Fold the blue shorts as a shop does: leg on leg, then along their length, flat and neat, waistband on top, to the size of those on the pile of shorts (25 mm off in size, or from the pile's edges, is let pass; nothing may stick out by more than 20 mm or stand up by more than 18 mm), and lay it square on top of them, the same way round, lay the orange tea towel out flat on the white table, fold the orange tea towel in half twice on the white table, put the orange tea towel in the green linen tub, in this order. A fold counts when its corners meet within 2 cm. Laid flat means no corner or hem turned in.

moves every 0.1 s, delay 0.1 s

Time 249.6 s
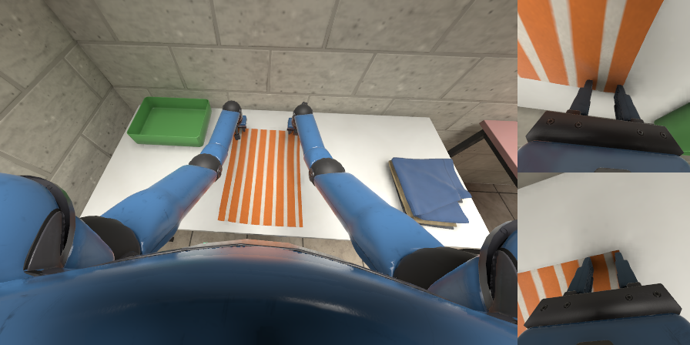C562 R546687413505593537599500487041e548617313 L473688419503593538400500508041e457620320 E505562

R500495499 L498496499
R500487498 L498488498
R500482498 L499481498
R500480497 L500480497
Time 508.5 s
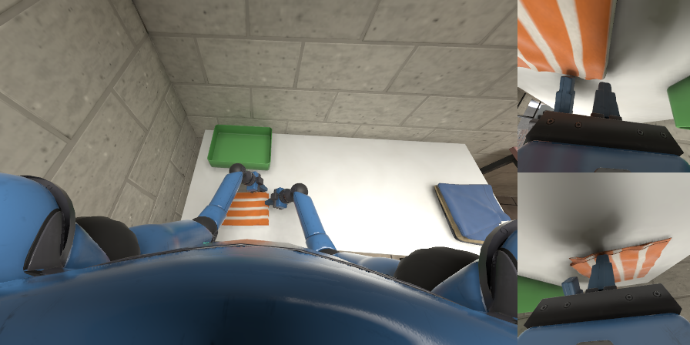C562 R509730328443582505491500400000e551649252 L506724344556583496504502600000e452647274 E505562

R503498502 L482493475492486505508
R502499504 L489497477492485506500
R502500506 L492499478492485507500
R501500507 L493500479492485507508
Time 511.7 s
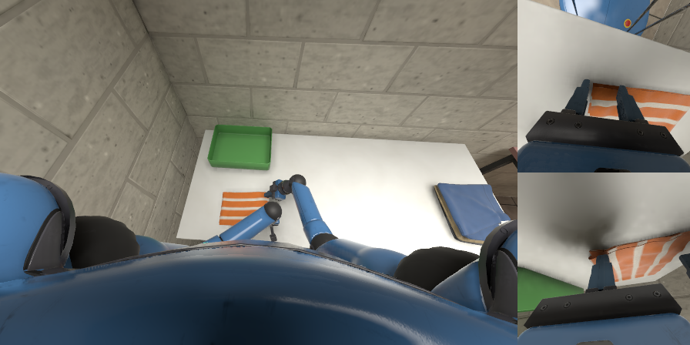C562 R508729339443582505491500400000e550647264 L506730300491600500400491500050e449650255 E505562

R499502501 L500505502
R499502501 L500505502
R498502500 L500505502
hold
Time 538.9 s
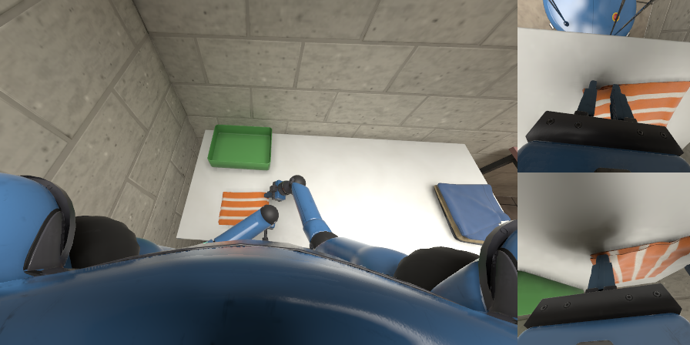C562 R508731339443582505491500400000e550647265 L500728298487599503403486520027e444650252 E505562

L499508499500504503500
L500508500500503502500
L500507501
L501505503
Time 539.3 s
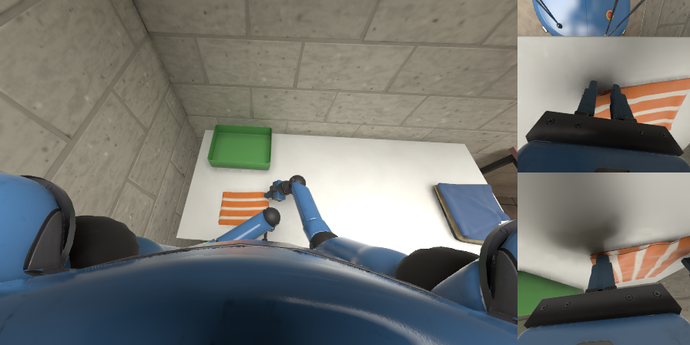C562 R508731339443582505491500400000e550647265 L500731298483598504405482525027e446650253 E505562

L502502506
L502500507
L502499506
L501500504
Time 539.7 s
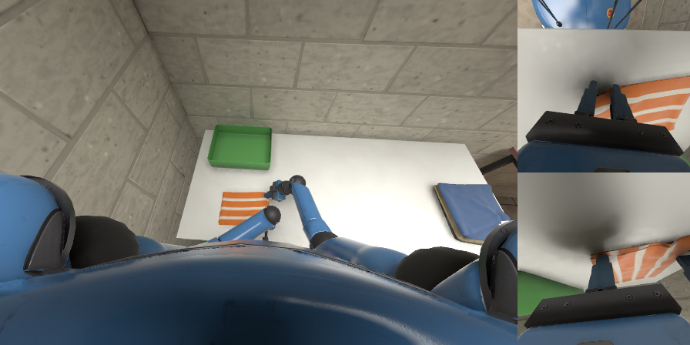C562 R508731339443582505491500400000e550647265 L500732300483598504405482525027e448650254 E505562

L500500502
hold
hold
L500501500500500498500
L500501500499501496500
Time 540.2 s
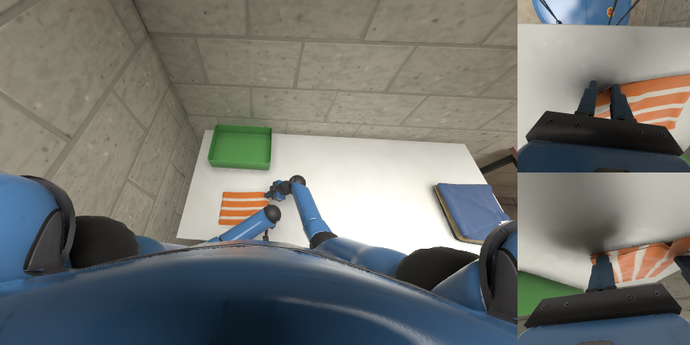C562 R508731339443582505491500400000e550647265 L501732301483598504405482525027e448650255 E505562

L500501500499501495500
L500501501499500494500
L500501501499500494500
L500501500499500495500
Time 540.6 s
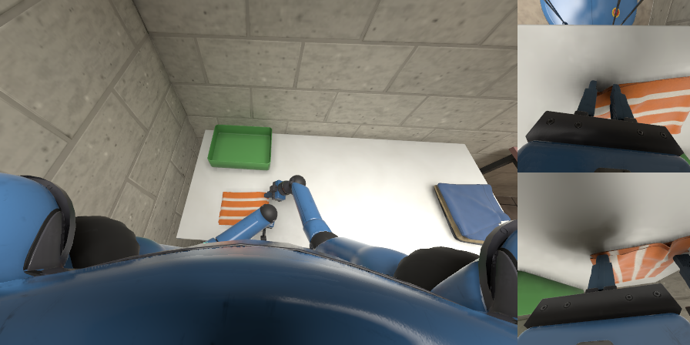C562 R508731339443582505491500400000e550647265 L501733301490599503404490526027e446650253 E505562

hold
hold
hold
L500501500
L500502500
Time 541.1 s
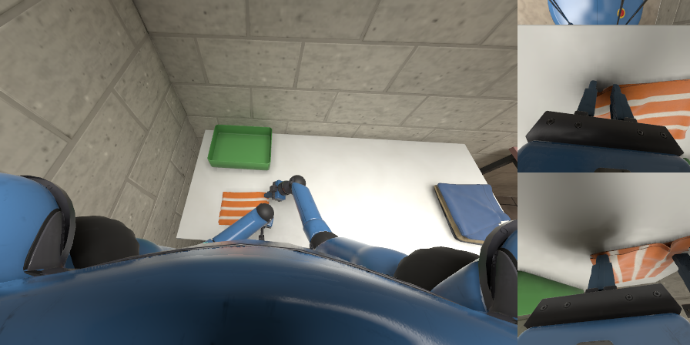C562 R508731339443582505491500400000e550647265 L501733301495600502404494526027e445650252 E505562

L500502500
L500502500
hold
L500502500500500500504
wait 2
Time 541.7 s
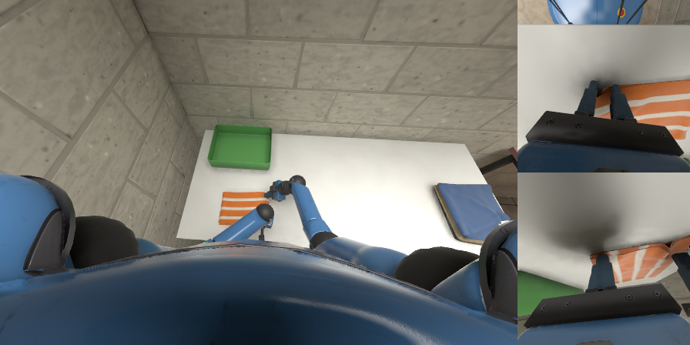C562 R508731339443582505491500400000e550647265 L501733301495600502404494526027e445650252 E505562

hold
L499501500499500500505
L500501500
L502501499500500500505
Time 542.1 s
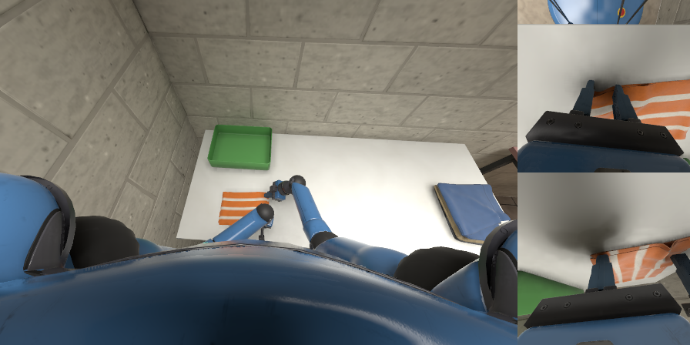C562 R508731339443582505491500400000e550647265 L501733301495600502404494526036e445650252 E505562

L502502499
L502502499
L502502499
L503502499
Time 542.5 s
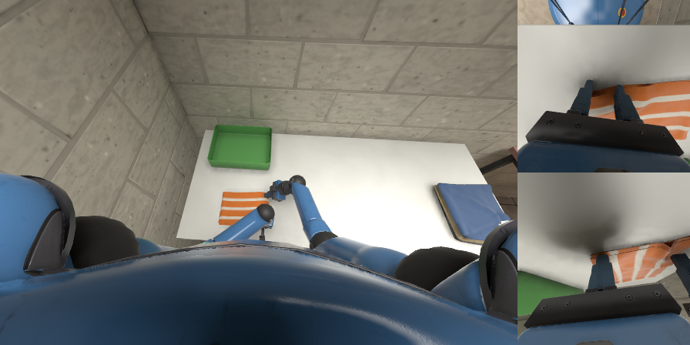C562 R508731339443582505491500400000e550647265 L502733301495600503404494526041e445650252 E505562

hold
hold
hold
R500497500 L499498499498500500500
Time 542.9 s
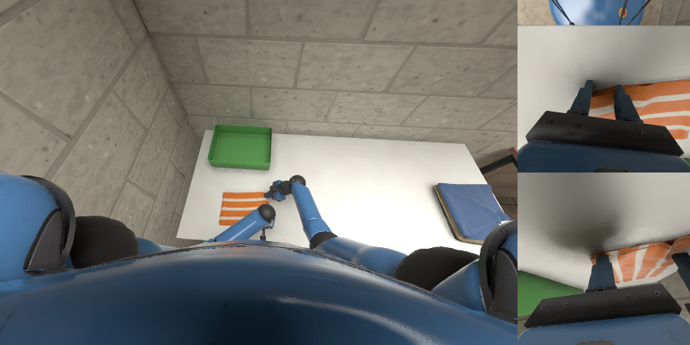C562 R508731339443582505491500400000e550647265 L502733301495600503404494526041e445650253 E505562

R501494500 L499493498
R501491500 L498487497
R501490500 L498484496
R502490499 L497484497499501500500
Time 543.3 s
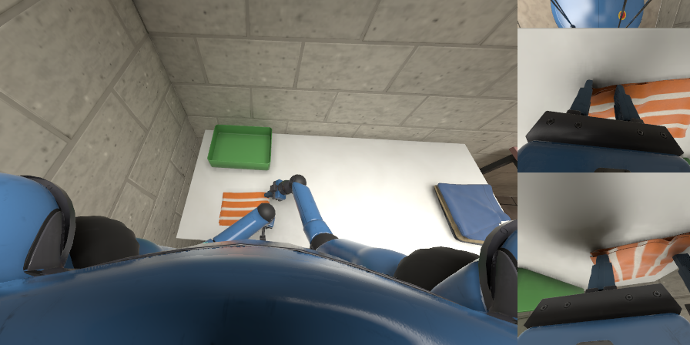C562 R508729339443582505491500400000e550648263 L502730300495600501404495526041e444650251 E505562

R502491499 L495484498499502499500
R502492500 L495486501499502498500
R502494500 L495488503499501497500
R502495500 L495491504499501497500
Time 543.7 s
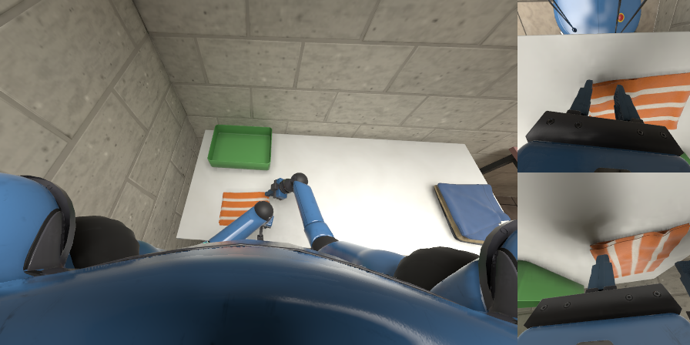C562 R509725339443582505491500400000e551648262 L500723299497600500404497528041e441650250 E505562

R502497500 L496493504
R501498500 L498496502500501499500
hold
hold
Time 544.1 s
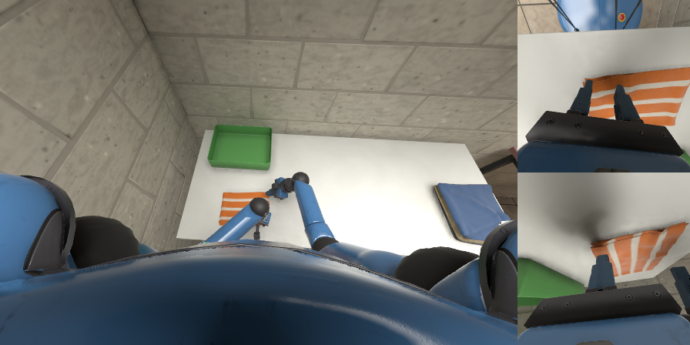C562 R510724339443582505491500400000e551648261 L498720301500600499404500530041e440650248 E505562

hold
hold
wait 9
R500499500500500499510 L495498503500504500500
R500498500500500497508 L489496506500509500500
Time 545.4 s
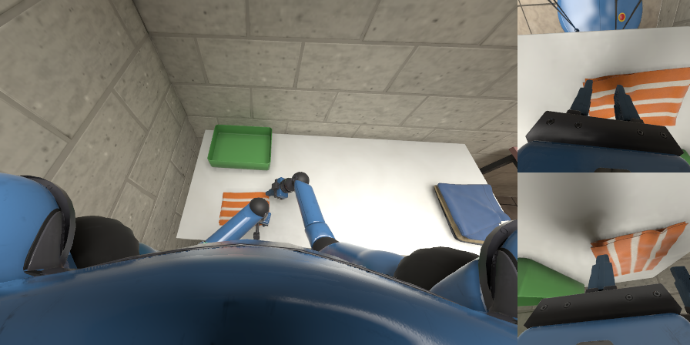C562 R510724339443582505491500400000e551648261 L498720301500600499405500531041e440650248 E505562

R500498500500500496500 L484496510500513500500
R499498501500500495510 L482495512501516501503
R498498501500500495500 L481495514501517501500
R498498501500500496507 L480496515500518500500
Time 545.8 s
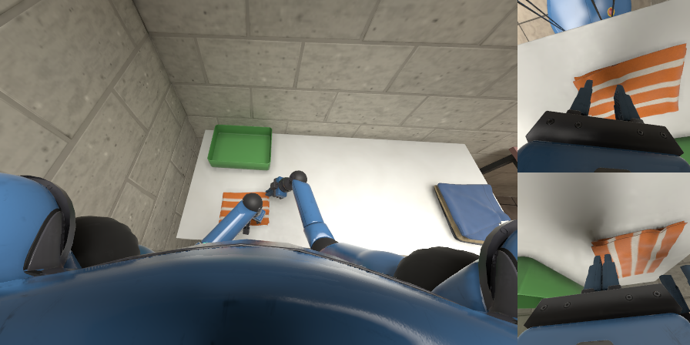C562 R509723339448586505491501400006e550648261 L491718305500600500413500550041e439650246 E505562

R499498502499500496500 L480497516500518500500
R499498502499500495505 L480498517501517500500
R498499502499500494500 L480499518501517501500
R498500502499499493506 L480500518500517501500
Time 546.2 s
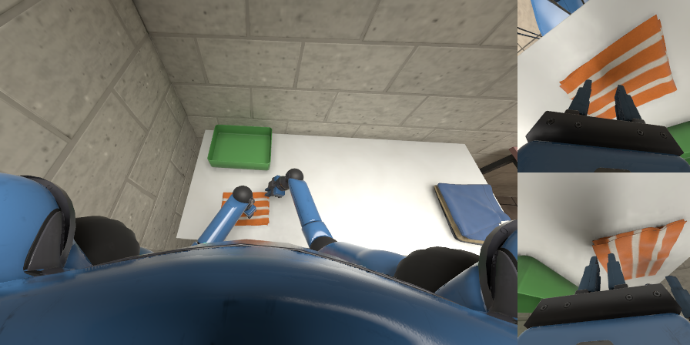C562 R509722340455589504491500400018e549648261 L482717313500600500430500571044e440650245 E505562

R498501501499498492500 L479501520500517501500
R498501501498498491505 L478502521500517502500
R497501502498498491500 L478503522500518502500
R497500503498497492506 L478503523500518502500
